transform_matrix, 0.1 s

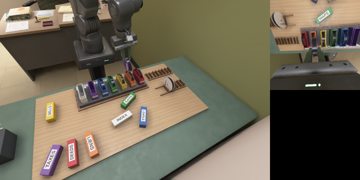R 442 110 210, 0 10 -99, 2 -99 -10, 17. Base. Camera 942 -90 575, -59 31 -75, 42 91 4
matrix: 1.000 0.020 0.001 0.442 0.019 -0.995 0.101 0.110 0.003 -0.101 -0.995 0.210; gripper: 0.017
base: 0.000 0.000 0.000

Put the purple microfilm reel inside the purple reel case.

matrix: 1.000 0.019 -0.006 0.445 0.019 -0.993 0.119 0.055 -0.004 -0.119 -0.993 0.212; gripper: 0.014
